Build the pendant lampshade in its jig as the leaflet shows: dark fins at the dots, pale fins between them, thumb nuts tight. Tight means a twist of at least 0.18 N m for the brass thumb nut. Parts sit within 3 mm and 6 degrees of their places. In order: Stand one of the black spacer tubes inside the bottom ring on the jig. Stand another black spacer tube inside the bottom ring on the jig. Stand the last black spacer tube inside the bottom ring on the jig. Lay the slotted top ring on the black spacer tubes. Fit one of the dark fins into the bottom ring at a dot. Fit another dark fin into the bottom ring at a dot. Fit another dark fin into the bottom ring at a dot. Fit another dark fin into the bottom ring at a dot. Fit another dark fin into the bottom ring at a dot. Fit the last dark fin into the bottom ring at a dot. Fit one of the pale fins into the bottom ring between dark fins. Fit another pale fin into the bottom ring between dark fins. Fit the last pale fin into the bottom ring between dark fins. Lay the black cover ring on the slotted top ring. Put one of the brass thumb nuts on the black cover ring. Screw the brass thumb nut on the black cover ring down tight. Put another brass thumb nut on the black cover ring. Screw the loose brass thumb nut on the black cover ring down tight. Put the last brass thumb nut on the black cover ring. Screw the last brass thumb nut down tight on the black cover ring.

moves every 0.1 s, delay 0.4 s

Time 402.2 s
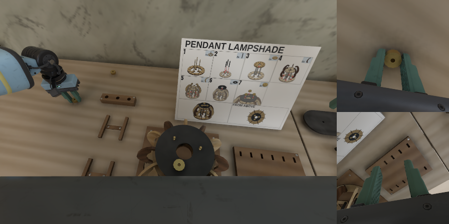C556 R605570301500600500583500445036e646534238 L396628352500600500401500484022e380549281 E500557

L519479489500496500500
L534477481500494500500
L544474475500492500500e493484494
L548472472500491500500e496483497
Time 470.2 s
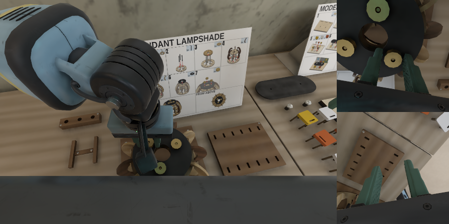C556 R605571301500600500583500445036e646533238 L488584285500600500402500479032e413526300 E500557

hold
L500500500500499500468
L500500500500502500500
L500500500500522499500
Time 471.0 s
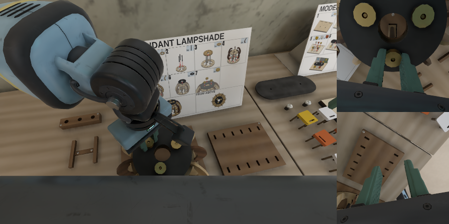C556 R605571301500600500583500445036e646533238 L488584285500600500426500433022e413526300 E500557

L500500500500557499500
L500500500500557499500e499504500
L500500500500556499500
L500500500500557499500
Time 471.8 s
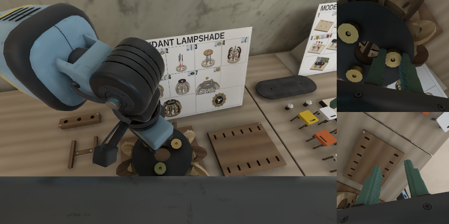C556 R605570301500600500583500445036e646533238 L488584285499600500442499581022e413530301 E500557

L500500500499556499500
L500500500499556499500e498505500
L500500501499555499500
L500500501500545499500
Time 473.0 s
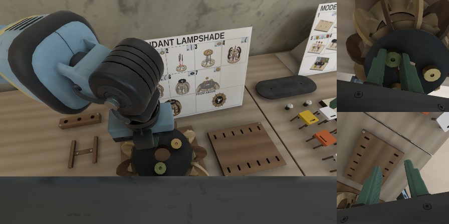C556 R605570301500600500583500445036e646533238 L488584285500600500600500504022e413535301 E500557

L500500501500528500500
L500500501500528499500
L500500501500528499500e500499499
L500500501500528500500
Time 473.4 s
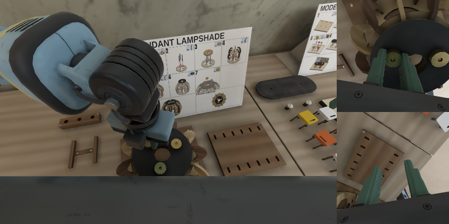C556 R605570301500600500583500445036e646533238 L488584285500600500593500462022e413537301 E500557

L501500501500528499500
L501500501500529499500
L501500501500529499500
L501500500500529500500
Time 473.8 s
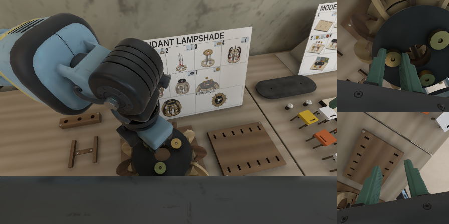C556 R605571301500600500583500445036e646533238 L488584285500600500568500427022e413537301 E500557

L501500500500530500500
L500500500500530499500
L500500500500528499500
L500500500500519500500
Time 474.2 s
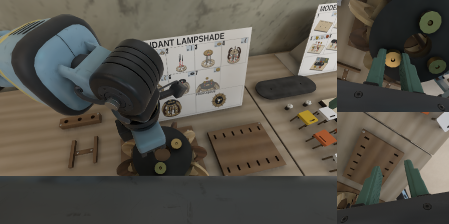C556 R605571301500600500583500445036e646533238 L488584285500600500533500406022e414539301 E500557

hold
hold
L500500500500502500513
hold
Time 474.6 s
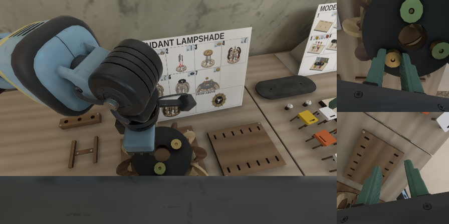C556 R605571301500600500583500445036e646533238 L488584285500600500494500400023e413540301 E500557

hold
hold
L500498500
L500490500
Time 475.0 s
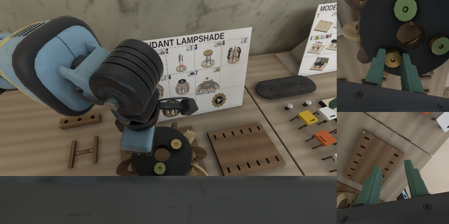C556 R605571301500600500583500445036e646533238 L488584285500600500491500400032e413540301 E500557

L501483499500497500500e501486501
L504486494500483500500e504486502
L506492488500468500500e509489502
L507497486500461500500e511491502
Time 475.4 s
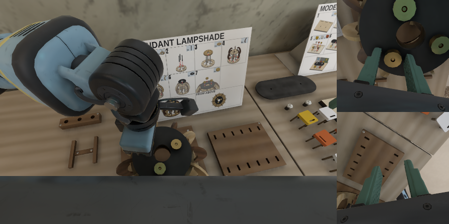C556 R605571301500600500583500445036e646533238 L488583285500600500490500400036e414538301 E500557

L508499485500459500500e511493503
L508500485499459500500e513492502
L508500485499459501500
L507500485500459501500
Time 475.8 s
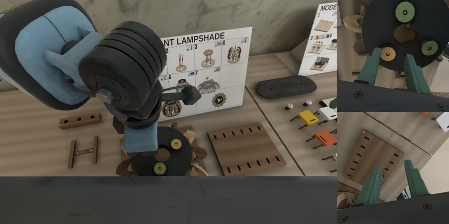C556 R605570301500600500583500445036e646533238 L490578281500600501523501403036e417533302 E500557

L507501485500460500500
L506506488500467500500
L504511492500476500500
L502513496500487500500
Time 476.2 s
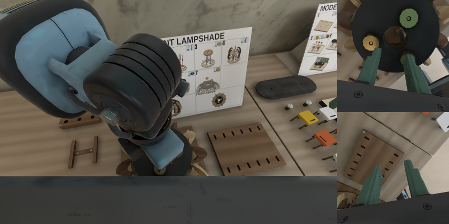C556 R605571301500600500583500445036e646533238 L494578275500600500576500435036e423529303 E500557

L501512498500496500464
L500507499
L500502500
hold
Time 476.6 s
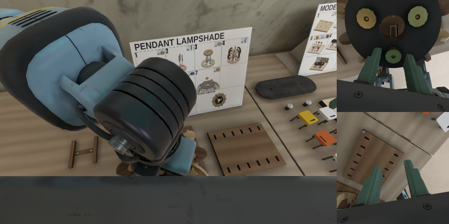C556 R605571301500600500583500445036e646533238 L496581270500600500596500474036e427530304 E500557

L500500501500501499500
L500500501500506499500
L500500501500511500500e499498500
L500500501500514500500
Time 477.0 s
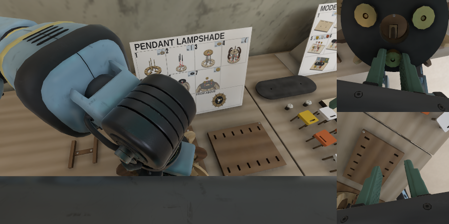C556 R605571301500600500583500445036e646533238 L496584270500600500597501475022e427531304 E500557

L500500501500515500500
L500500501500515500500
L500500501500514500500
L500500501500509500500
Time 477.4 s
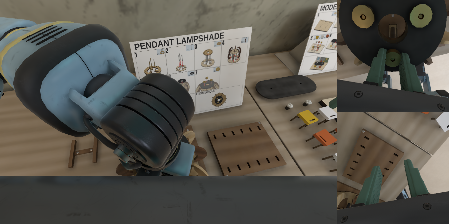C556 R605571301500600500583500445036e646533238 L496584270500600500594500466022e427531304 E500557

hold
hold
L500500501500502500514
hold
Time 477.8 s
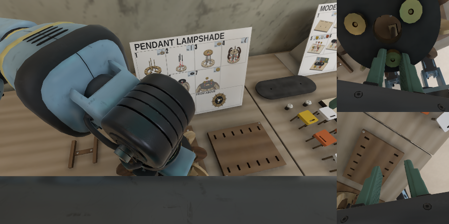C556 R605571301500600500583500445036e646533238 L496584270500600500586500449022e427531304 E500557

hold
hold
hold
Le500483498
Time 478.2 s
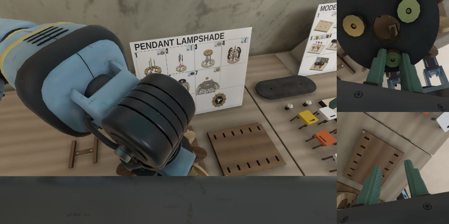C556 R605571301500600500583500445036e646533238 L496584270500600500585500448031e427532304 E500557

Le500469496
L500500500e498465495
Le501467494
Le501466492
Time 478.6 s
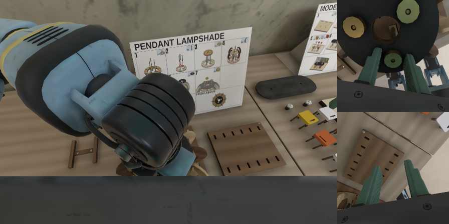C556 R605571301500600500583500445036e646533238 L496584270500600500585500447036e427529303 E500557

Le504466490
Le504467489
Le505468488
L500497500e504473488
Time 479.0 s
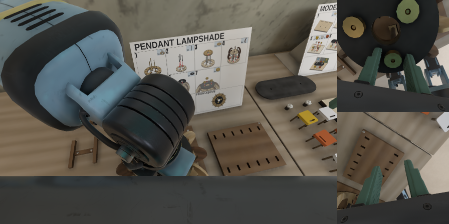C556 R605571301500600500583500445036e646533238 L496584270500600500585500447036e427514301 E500557

L500489500e499481491
L496482502500498500500e489489493
L486476507500491500500e475489490
L475476512500484500500e461494489
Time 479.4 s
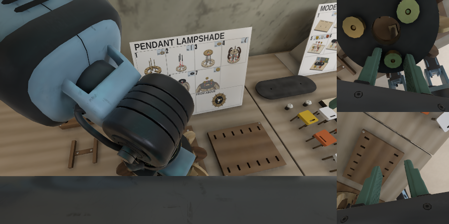C556 R605571301500600500583500445036e646533238 L496583270500600500585500447036e429500295 E500557

L464480517500476500500e450498485
L457484520500471500500
L454486521500470501500
L457486520500472501500
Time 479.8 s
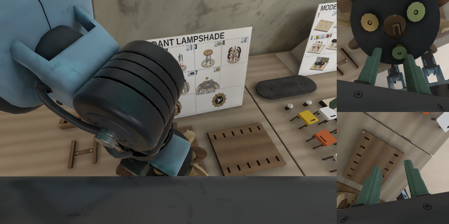C556 R605571301500600500583500445036e646533238 L490574273500600500591500458036e419495291 E500557

L463488517500476501500
L471491513500481501500e470513485
L482494509500488500500
L491497505500493500500
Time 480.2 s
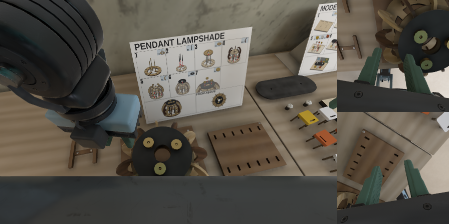C556 R605571301500600500583500445036e646533238 L471567281501600500600499501036e395497281 E500557

L497499502
hold
hold
hold
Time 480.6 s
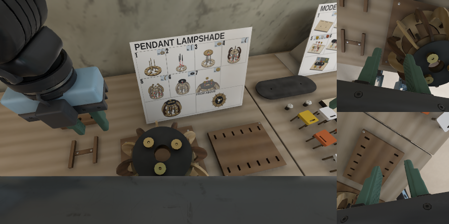C556 R605570301500600500583500445036e646533238 L462564285501600500598499522036e386501275 E500557

hold
hold
hold
hold
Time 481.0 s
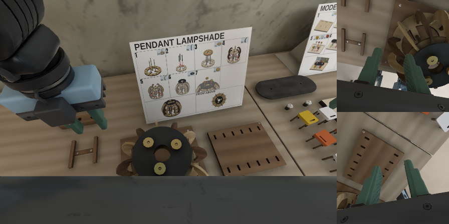C556 R605571301500600500583500445036e646533238 L462564285500600500597500522036e386501275 E500557

hold
hold
hold
hold
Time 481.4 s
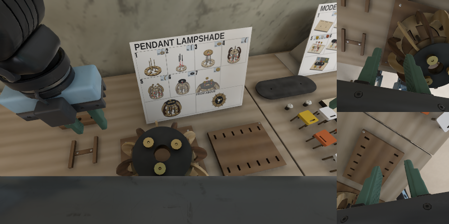C556 R605571301500600500583500445036e646533238 L462564285500600500598500522036e386501276 E500557

hold
hold
hold
hold
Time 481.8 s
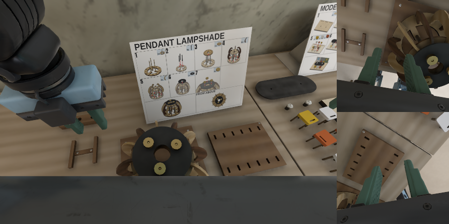C556 R605571301500600500583500445036e646533238 L462564285500600500598500522036e386501276 E500557

done
